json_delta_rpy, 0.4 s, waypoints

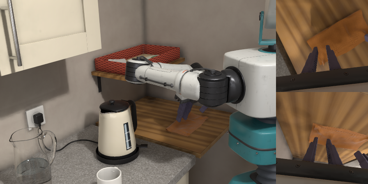R 556 -38 63, 44 40 -80, -67 74 0, 28. L 488 117 68, 35 9 -93, 25 -97 0, 27. Base. Camera -736 741 672, 90 -30 -33, -33 -94 -4

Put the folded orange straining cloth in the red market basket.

{"right": {"position": {"x": -26.5, "y": 23.7, "z": 4.0}, "rotation": {"roll": -1.7, "pitch": 1.5, "yaw": -2.0}, "grip": 0.24}, "left": {"position": {"x": 49.4, "y": -0.9, "z": 8.4}, "rotation": {"roll": -1.1, "pitch": 4.2, "yaw": 8.9}}, "base": {"forward": 0.2, "left": 0.1, "turn_left": 0.0}}
